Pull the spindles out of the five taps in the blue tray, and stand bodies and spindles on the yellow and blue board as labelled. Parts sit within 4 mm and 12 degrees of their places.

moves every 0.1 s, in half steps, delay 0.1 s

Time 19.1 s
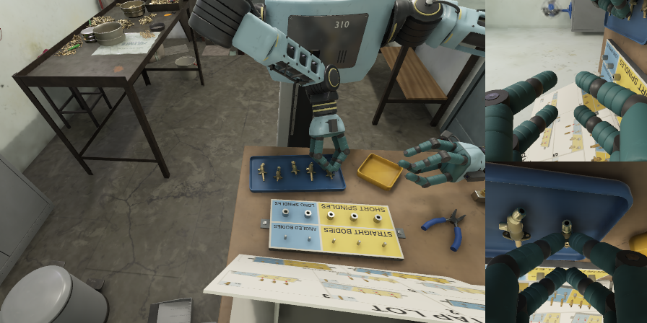C547 R550632366510578439599499515002t519492631i519510631m481506630r481494630e486542384 L583609344400500497500600500015t519516631i519484631m481484631r481516631e672579408

R497454501508506497500
R497448501518518491500
R497452497539542478500
R496458494558568465500
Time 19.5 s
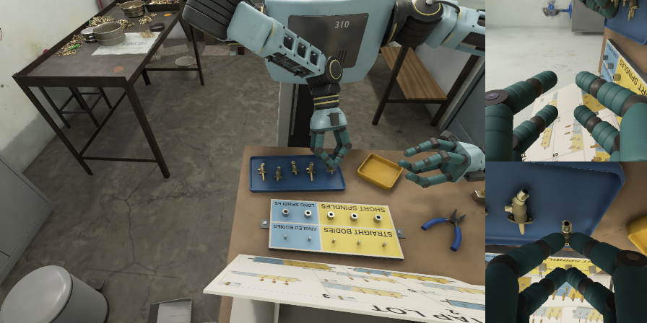C547 R549626366509580441599498512002t519492631i519510631m481506630r481494630e482539386 L583609344400500497500600500015t519516631i519484631m481484631r481516631e672579408

R493466490567592456500
R490470489568610454500
R488474488559622459500
R486476487551630466500
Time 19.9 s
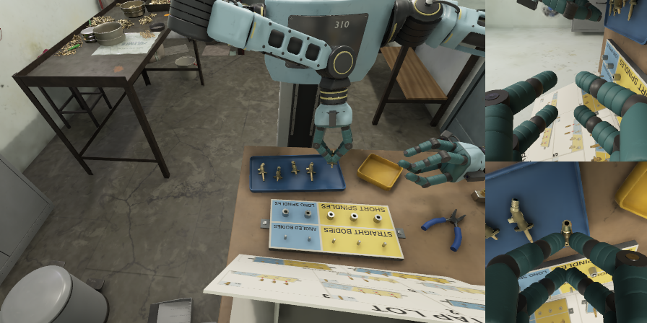C547 R549621365507594465592481467002t519492631i519510631m481506630r481494630e473542387 L583609344400500497500600500015t519516631i519484631m481484631r481516631e672579408

R488478488542634476500
R486478487537634482500e501502498
R486478487530636487500e506492501
R486478487524636491500e509484504 L495500502
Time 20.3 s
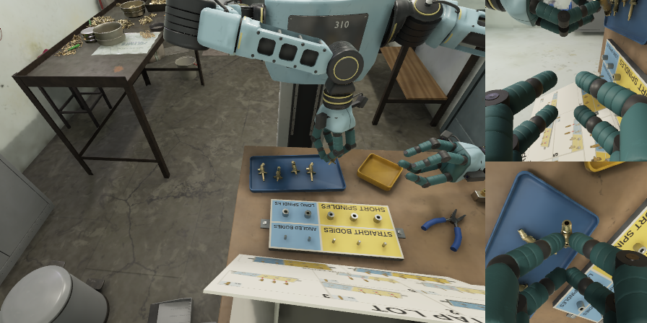C547 R547617363505599487544486411002t519492631i519510631m481506630r481494630e471545386 L583609344400500497500600500015t519516631i519484631m481484631r481516631e672579408

R485478489518636495500e508482506 L483500503498502499500
R485478489513636495500e507478508 L468502503498504499500
R484478488511636496500e504476511 L450504503498506499500
R484478488509638495500e503472512 L435506503500506500500
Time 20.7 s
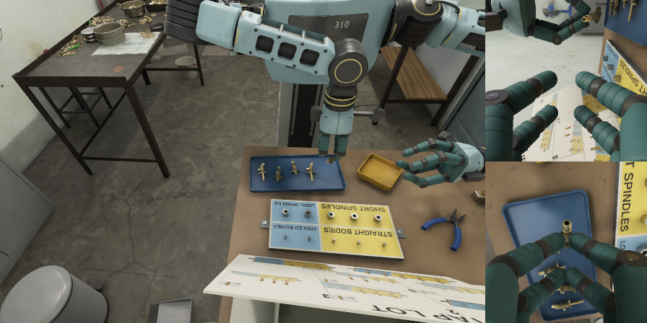C547 R545614361503600496472497404002t519492631i519510631m481506630r481494630e472542387 L582609344400500498500600500015t519516631i519484631m481484631r481516631e671580407

R484480488505638494500e500472515 L426508503500508500500
R484480488504638491500e496470518 L421508503500508500500e471512453
R484482488503636488500e488472521 L421508505500508500500
R480484486505636485500e483474523 L421506505498508499500
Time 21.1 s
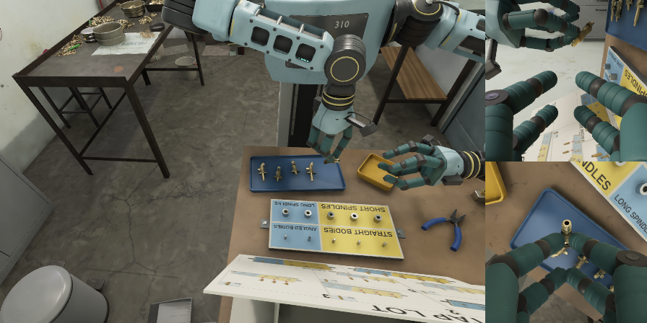C547 R543611359504600497415502448002t519492631i519510631m481506630r481494630e472538390 L571610344400500502500600500015t519516631i519484631m481484631r481516631e668582401

R480488486507636481500e476478524 L421508505498508499500
R478490485509636476500e470482526 L419506504498508499500
R476492485514636469500e461488528 L419508504501508498500
R476492485519636463500e453492529 L423508504501508498500
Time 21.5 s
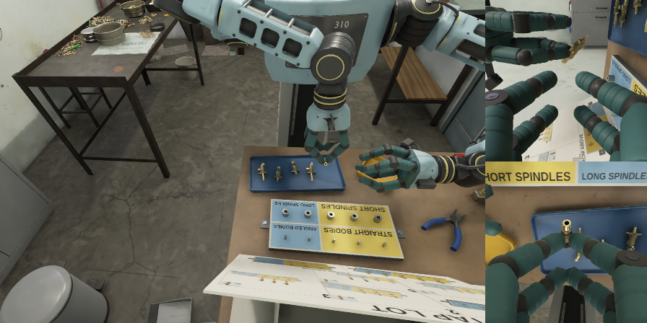C547 R540609357511599496402511519002t519492631i519510631m481506630r481494630e468534393 L559611344400500507500600499015t519516631i519484631m481484631r481516631e662585394

R474490484526634457500e444502529 L434506505
R474492484536630451500e433514531 L450504503500504500500
R474492484547624438500e417536532 L470502504
R474494484553614428500e407556534
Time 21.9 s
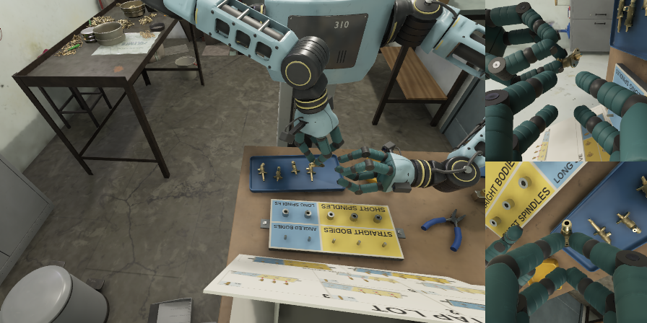C547 R537608354528596494444522580002t519492631i519510631m481506630r481494630e460533398 L548613345401500511500600500015t519516631i519484631m481484631r481516631e656587388

R477496487551594429500
R480498491542570438500
R487498494528542458500
R495500497515522478500
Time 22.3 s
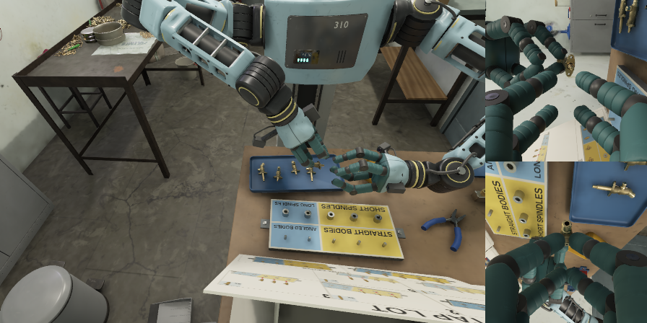C547 R534607351559581494501507600002t519492631i519510631m481506630r481494630e446541403 L546613345401500511500600500015t519516631i519484631m481484631r481516631e655587387

hold
hold
hold
hold
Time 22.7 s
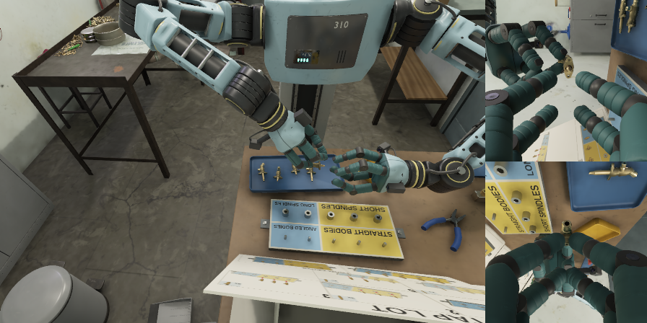C547 R534607351565575493511499599002t519492631i519510631m481506630r481494630e443545405 L546613345401500511500600500015t519516631i519484631m481484631r481516631e655587387

R498498504 L488502501498502504500
L478506501498504508500
L471508502498504510500
L469506501498502508500
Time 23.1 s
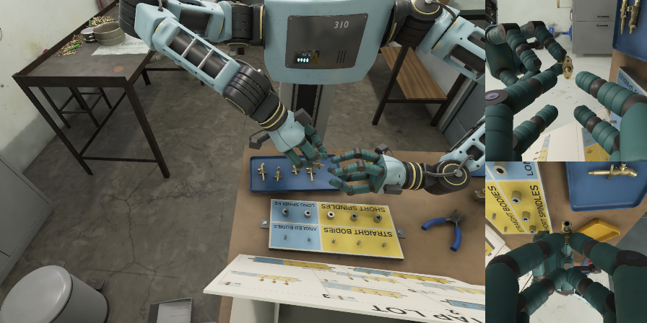C547 R533607351565575493511499599002t519492631i519510631m481506630r481494630e443545405 L545613345401498512498600499015t519516631i519484631m481484631r481516631e654588386

L472502503
L476500504
L485498504499500502500
hold
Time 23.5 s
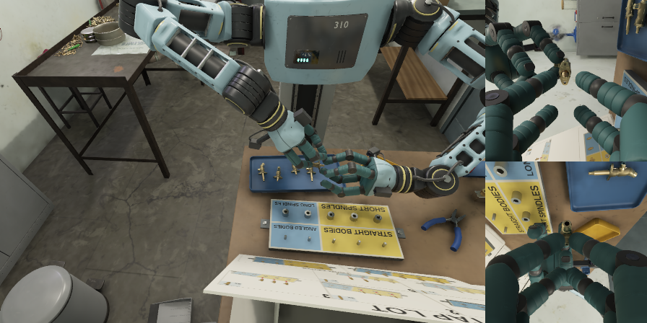C547 R533607351565575493511499599002t519492631i519510631m481506630r481494630e443545405 L540614345401495513495600499015t519516631i519484631m481484631r481516631e651591384

hold
hold
Lt500495500i500506500m500506500r500495500
hold
Lt500495500r500495500
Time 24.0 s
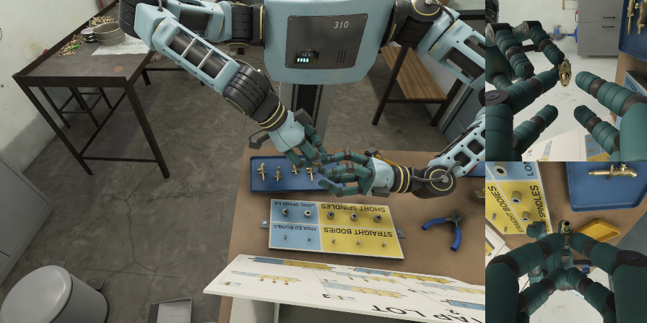C547 R533607351565575493511499599002t519492631i519510631m481506630r481494630e443545405 L540614345401495513494600498014t519515631i519485631m481485631r481515631e650591384

Lt500495500i500506500m500506500r500495500
Lt500495500i500506500m500506500r500495500
Lt500495500i500506500m500506500r500495500
Lt500499499i500503498m500502499r500499499
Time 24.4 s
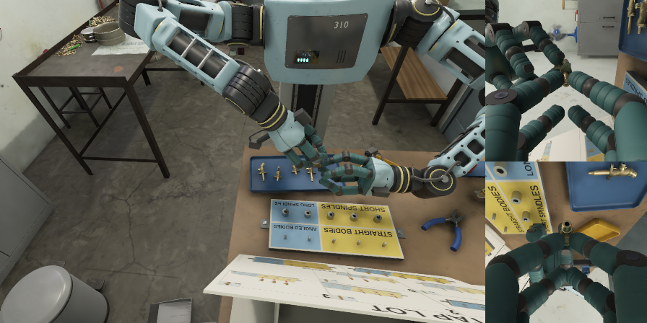C547 R533607351565575493511499599002t519492631i519510631m481506630r481494630e443545405 L540614345401495513494600498002t519509631i519491632m481492632r481509631e650591384

Lt500496498i500508496m500506497r500494497
Lt500492496i500514493m500511494r500489494
Lt500490495i500516492m500514492r500486493
Lm500513493
Lt500490495m500513493
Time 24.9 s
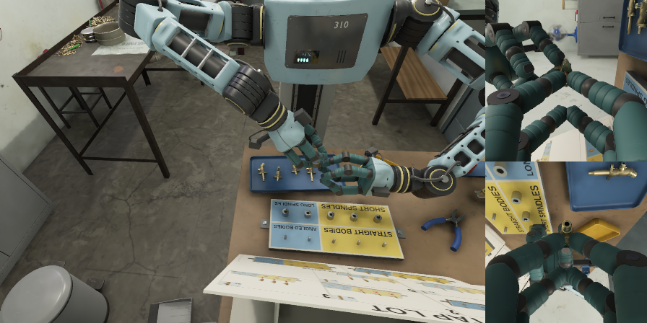C547 R533607351565575493511499599002t519492631i519510631m481506630r481494630e443545405 L540614345401495513494600498000t519508631i519493631m481495630r481507630e650591384

hold
Lt500491496
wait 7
Ri500488495
L501500503
hold
hold
Rt500503499i500494498m500496499r500504499
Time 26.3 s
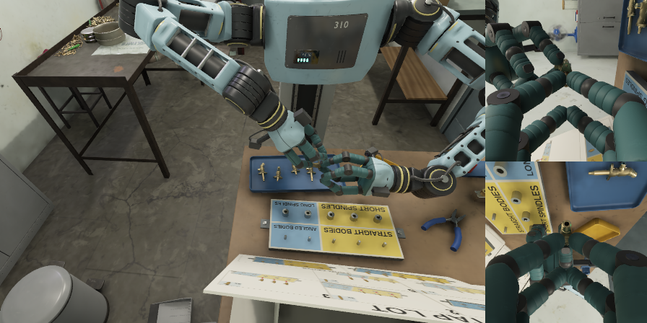C547 R533607351565575493511499599002t519492631i519510631m481506630r481494630e443545405 L540614345401495513494600498000t519508631i519493631m481495630r481507630e650592384

Rt500501500i500501500m500501500r500501500
Rt500498500i500502500m500502500r500498500
Rt500496500i500504500m500504500r500496500
Rt500490499i500509499m500509500r500490500
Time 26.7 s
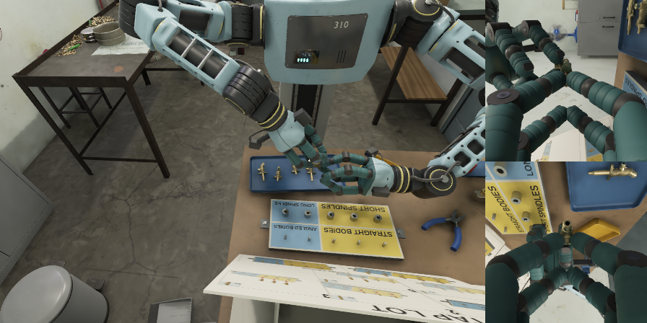C547 R533607351565575493511499599005t519490631i519512632m481508630r481493630e443545405 L540614345401495513494600498000t519508631i519493631m481495630r481507630e650592384

Rt500491500i500508500m500510501r500490501
Ri500505500r500492501
Rr500495500
Rm500503500r500497500
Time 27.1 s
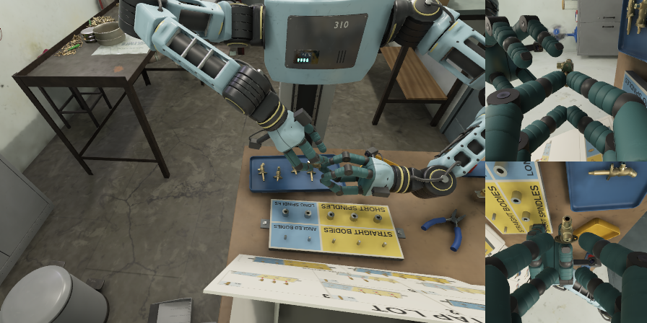C547 R533607351565575493511499599021t519481631i519519631m481517631r481483631e443545405 L540614345401495513494600498000t519508631i519493631m481495630r481507630e650592384

hold
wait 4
R497496503
R492490503
R485482504493492501500t500496500i500504500m500504500r500496500 L501498503497500501500
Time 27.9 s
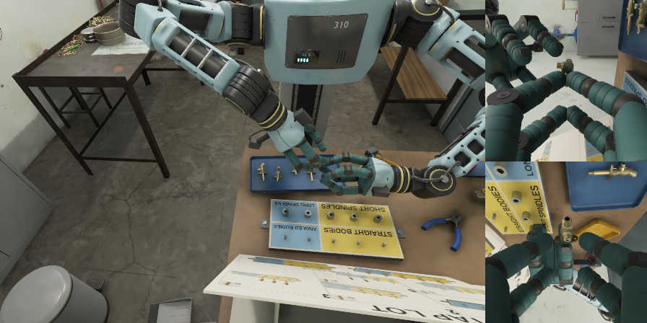C547 R533606351565575493511499599022t519481631i519519631m481519631r481481631e443545405 L540614345401495513494600498000t519508631i519493631m481495630r481507630e650592384

R478476505481478502500 L501496503491500500500
R476476504462454506500 L501494503478500501500
R478482505439426512500 L499492502459498503500
R481490502420404516500 L500488504440498505500
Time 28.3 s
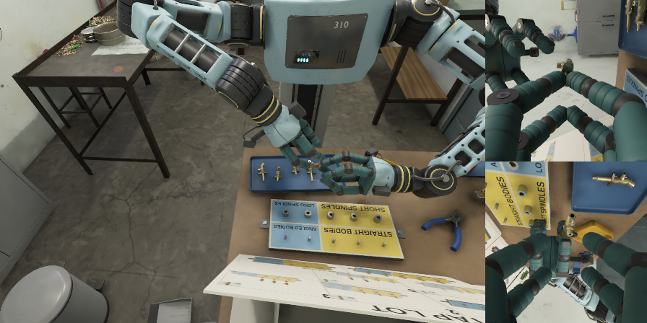C547 R530603351565576493497511599029t519477631i519522632m481523631r481478631e441546407 L540614345401495513494599492000t519508631i519493631m481495630r481507630e650591384

R485496504410390518500 L500488504426498508500
R486498502407384519500e493524497 L501486507417498508500
R487498505407380519500e495520497 L501486507413496508500
R488498503407378519500e495520496 L502486510410496509500
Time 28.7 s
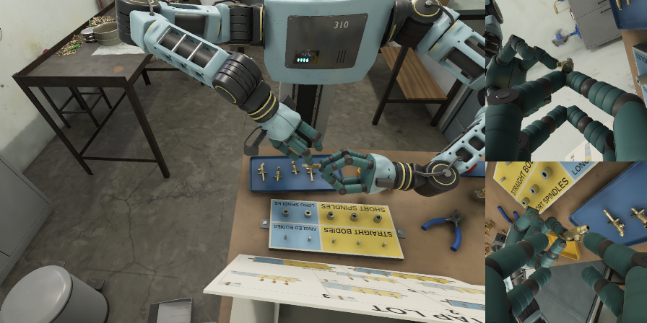C547 R527602351561579494443549566030t519477631i519523632m481523631r481477631e439550408 L540612345401497514491589455000t519508631i519493631m481495630r481507630e651593385

R488498503407376519500e495522496 L501486512410496509500
R488500503410374518500e495522496 L503488512410498509500
R487500505412372519500e498520495 L502488514410498509500
R487500505414372520500e498520495 L502490514413498508500
